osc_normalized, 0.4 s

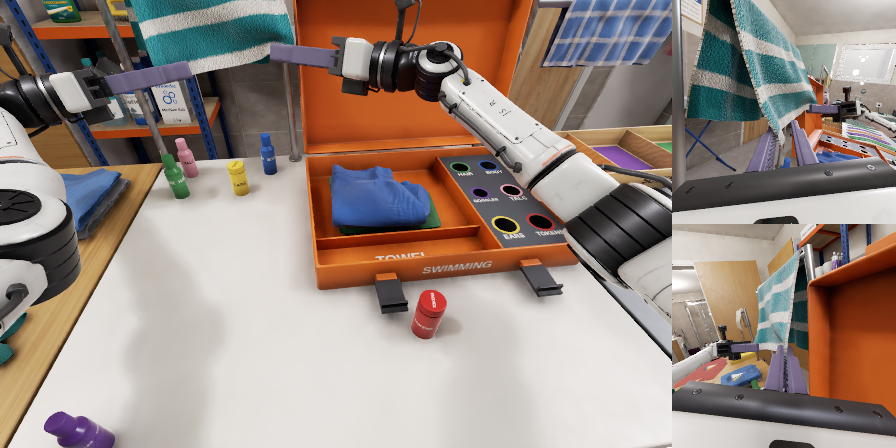R 730 35 1046, 48 88 0, 83 -45 -34, 3. L 728 203 1023, 49 -87 4, -84 -46 29, 27. Base. Head -5 42. Camera 153 -7 1179, 74 -7 -67, -9 -100 0

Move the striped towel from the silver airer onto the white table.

[0.000, 0.000, 0.000, 0.000, 0.000, 0.000, 1.00, -0.060, 0.032, 0.032, -0.056, 0.124, -0.052, 0.69, 0.000, 0.000, 0.000, 0.000, 0.000]
